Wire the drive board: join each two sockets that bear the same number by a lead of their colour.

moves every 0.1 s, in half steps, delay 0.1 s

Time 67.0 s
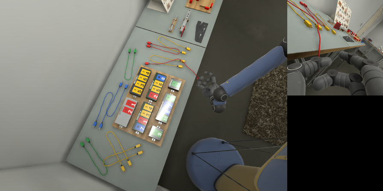C571 R596783380484528595580447529000t500480667i515518678m485475619e687697382

hold
hold
hold
hold
hold
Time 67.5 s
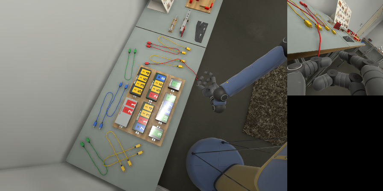C571 R596783380484528595580447529000t500480667i515518678m485475619e687697382

hold
hold
hold
hold
hold
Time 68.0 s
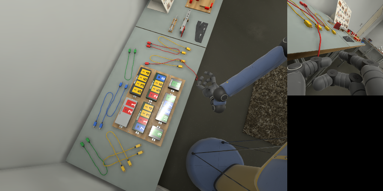C571 R596783380484528595580447529000t500480667i515518678m485475619e687697382

hold
hold
hold
hold
hold
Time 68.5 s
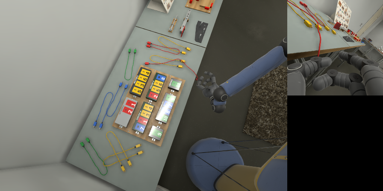C571 R596783380484528595580447529000t500480667i515518678m485475619e687697382

hold
hold
hold
hold
hold
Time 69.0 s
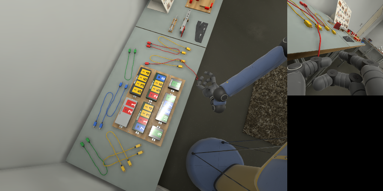C571 R596783380484528595580447529000t500480667i515518678m485475619e687697382

hold
hold
hold
hold
hold
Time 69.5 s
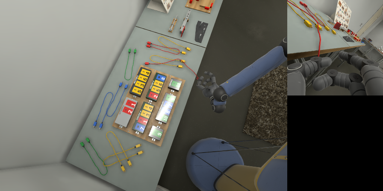C571 R596783380484528595580447529000t500480667i515518678m485475619e687697382

hold
hold
hold
R503514483500502500500e487500498
R504532469498504502500e474504495
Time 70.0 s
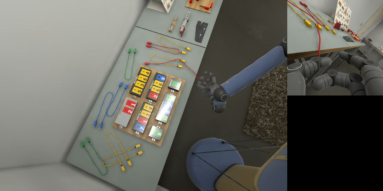C571 R596783380484528595580447529000t500480667i515518678m485475619e687697382

R502546469498504502500e469514488
R500550478498504502500e472518483
R502546487
R500534492498502502500
R502518498
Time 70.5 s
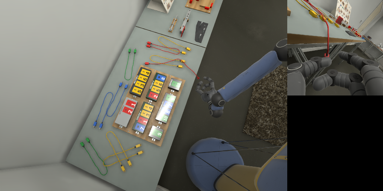C571 R597795375486528595582449527000t500480667i515518678m485475619e680701378

hold
hold
hold
hold
hold
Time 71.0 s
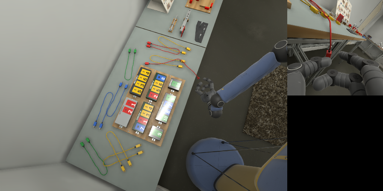C571 R597797375487529595582450527000t500480667i515518678m485475619e679702378

hold
R493506504503506505500
R487512509507510513500
R484516509508514519500
R484514511508514519500
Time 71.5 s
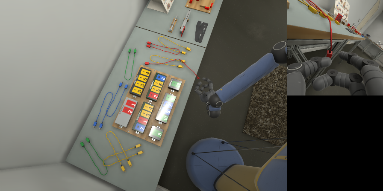C571 R596799376489526596585453523000t500480667i515518678m485475619e677703376

R486514509506512517500
R489510508505508513500
R495506505504504507500
hold
hold
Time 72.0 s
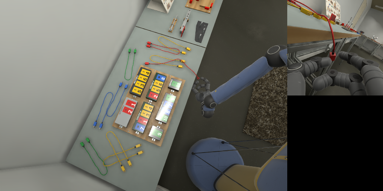C571 R593802379495520598592464512000t500480667i515518678m485475619e671706373

hold
hold
hold
hold
hold
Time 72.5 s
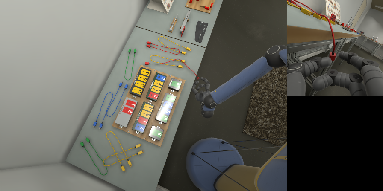C571 R593802379495520598592464512000t500480667i515518678m485475619e671706373

hold
hold
hold
R497502507503494504500
R495506517505490505500
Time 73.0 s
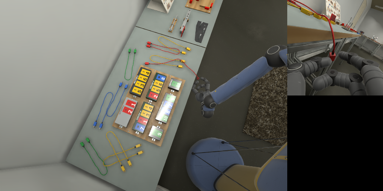C571 R593802379495520598592464513000t500480667i515518678m485475619e671706373

R492504522505492503500
R489500518
hold
hold
R499496496
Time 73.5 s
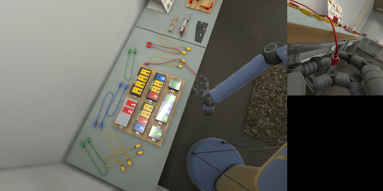C571 R591803384489518598593466516000t500480667i515518678m485475619e666702375

hold
hold
R500496500504508501500e495506495
R498494502508514500500e494512489
R498494500508514498500e487504495
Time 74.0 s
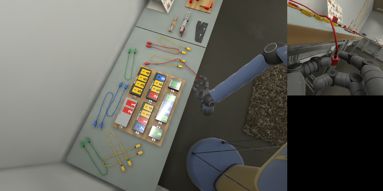C571 R591803384491517598593466514000t500480667i515518678m485475619e666703374

R500496498504510499500e478490504
R500496498504508499500e466476511
R500496500504506499500e452466514
R500496502504506499500e449466512
Re469478506
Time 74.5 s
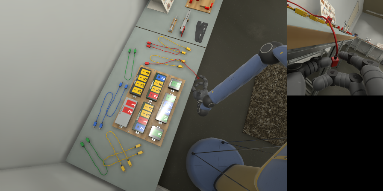C571 R591803384501512599594465503000t500480667i515518678m485475619e659700375

hold
hold
hold
hold
Ri500496500
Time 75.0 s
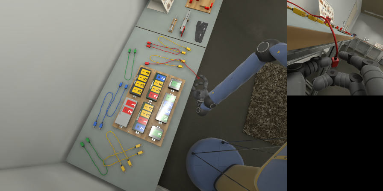C571 R591802385502511599594465502000t500480667i515518678m485475619e655697376

Ri500491496
hold
Ri500491496
Rt500500499i500491496
hold
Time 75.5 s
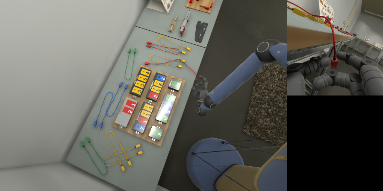C571 R591802385502511599594465502000t500479667i515512675m485475619e655697376

Ri500492496
Rt500502498
Rt500504498
Rt500505498
hold
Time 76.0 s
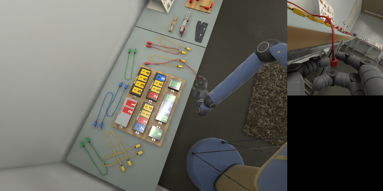C571 R591802385502511599594465502000t500478666i515509674m485475619e655697376

hold
R503494495500486500500
R507490494500472500500
R509486496500466500500e477450529
R513486495500468500500e479452525
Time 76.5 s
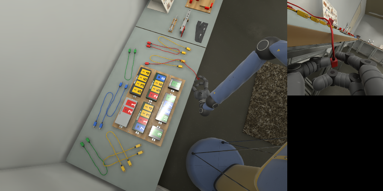C571 R592802384493511599593465511000t500479666i515509674m485475619e653693378

R515484495500470500500e478456521
R513480495502472500500e473456518
R512476498500476500500e483464516
R509472496500482500500e495470515
R507466496500488500500e509478516
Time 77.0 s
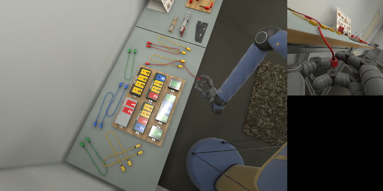C571 R595798384466511593587465536000t500479666i515509674m485475619e646681384

R505462497e522484518
R502456498502498500500e532488518
R500452498e539490519
R496446499e539486519
R492444502e533478520
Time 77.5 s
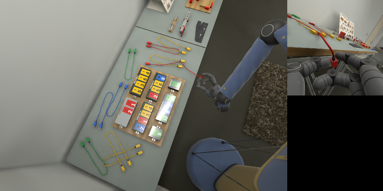C571 R596788383460511591584465541000t500479666i515509674m485475619e652676389

R490448502e518474517
R490460500e503476514
R494476499
hold
hold
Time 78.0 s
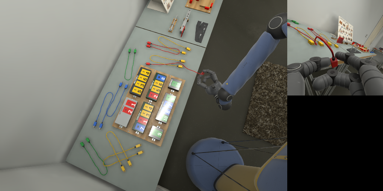C571 R594777384460511591584465541000t500479666i515509674m485475619e657671393

hold
hold
R499462496498500500500e503468514
R499426496496498501500e510438529
R491402496494496501500e520420537
R482396489490496502500e528422535
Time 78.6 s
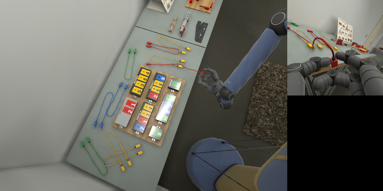C571 R594770384460512591584466542000t500479666i515509674m485475619e658665395

R464396483488496502500
R446408476488494502500
R428428468486492503500
R413446463484492503500e487472505
R405468456482492504500e471486498
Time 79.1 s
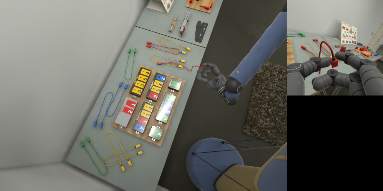C571 R583747379455522587582472549000t500479666i515509674m485475619e664650402

R403482454482490504500e460492494
R401490455482490504500e453494489
R401496455482490504500
R403498454480490504500
R401498453480488504500
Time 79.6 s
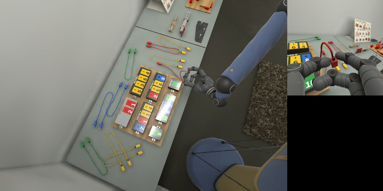C571 R558743368449534579579482558000t500479666i515509674m485475619e656651400

R401496453480488504500
R399496453480490504500
R401498455482490504500
R401500455482490504500e443492483
R401504455484490503500e441488481
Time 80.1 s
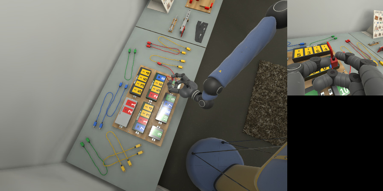C571 R532743356442545568574495567000t500479666i515509674m485475619e645655395

R403516454484492503500e432490477
R410532457487492505500e417470472
R419548461488492502500e414468469
R443560473490494502500
R468562484
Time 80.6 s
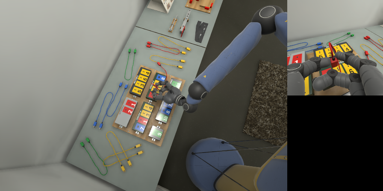C571 R508750345437552558570506571000t500479666i515509674m485475619e628655387

R489552494496498501500
R497540496
R502520498
R501506496
hold
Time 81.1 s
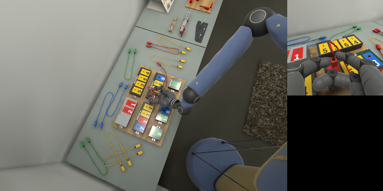C571 R504762344436553555569509572000t500479666i515509674m485475619e618651382

hold
R499508496
R497516495500502498500
R497518495
R497512496
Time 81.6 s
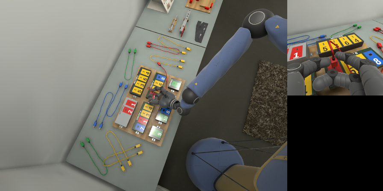C571 R503765343437554555570508571000t500479666i515509674m485475619e618653381

R497504496
hold
hold
R500498498
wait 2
R499500496502496500500
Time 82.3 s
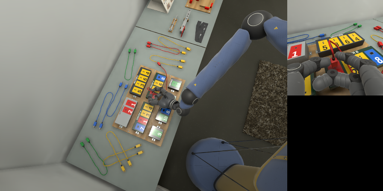C571 R503766343437554556570508571000t500479666i515509674m485475619e617654380

R500502498502492500500
R498502500
R498502500
R500504498
hold
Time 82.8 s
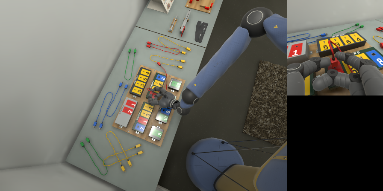C571 R503767343435554554567508574000t500479666i515509674m485475619e614649380

R500502498
R500502498
hold
hold
hold
R499502496
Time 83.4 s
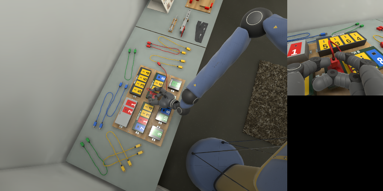C571 R503768343435554554567508574000t500479666i515509674m485475619e614649380

R499506496498500502500
R497508496
R497506496
R499506496
R499506496e502508498
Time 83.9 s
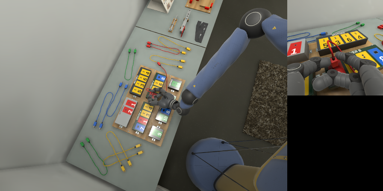C571 R502770343434553553567509574000t500479666i515509674m485475619e612649379

R499506496
R499508496
R497506496500500500500
R497506496
hold
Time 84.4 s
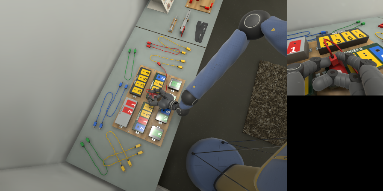C571 R502772343434553553567509574000t500479665i515509674m485475619e612651378

hold
R500494498
R502490500
R502486500
R504486499
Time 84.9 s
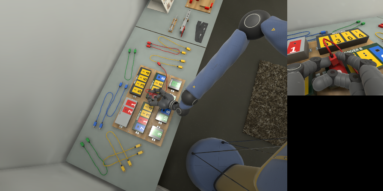C571 R502772343434553553567509574000t500479665i515509674m485475619e612651378

R502488498
hold
hold
hold
hold
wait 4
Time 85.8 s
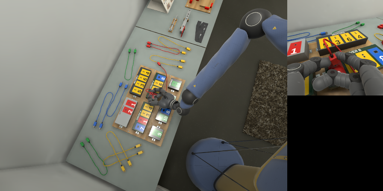C571 R502770343434553553567509574000t500479665i515509674m485475619e613650379

hold
hold
hold
hold
hold
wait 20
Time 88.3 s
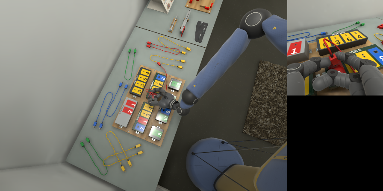C571 R502770343434553553567509574000t500479665i515509674m485475619e613650379

hold
Rt500500502
Rt500501501
Rt500503501
Rt500505498
Rt500507496
hold
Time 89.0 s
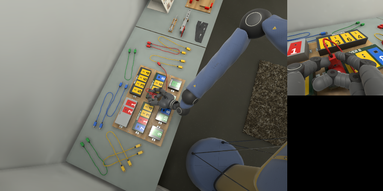C571 R502770343434553553567509574000t500478667i515508674m485475619e613650379

hold
Rt500499501i500485492
hold
Rt500498501
Rt500503499
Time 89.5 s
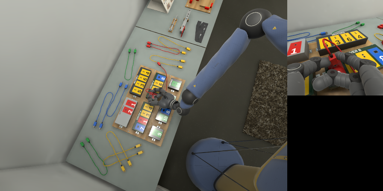C571 R502770343434553553567509574000t500477667i515507673m485475619e613650379

Rt500507497i500489494
Rt500511495
hold
hold
hold
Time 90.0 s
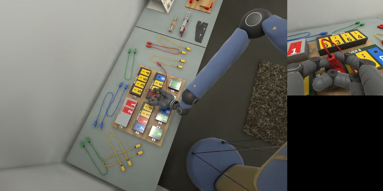C571 R502770343434553553567509574000t500478666i515506672m485475619e613650379

Rt500500504
Rt500501503
Rt500504502
Rt500509497
Rt500512494
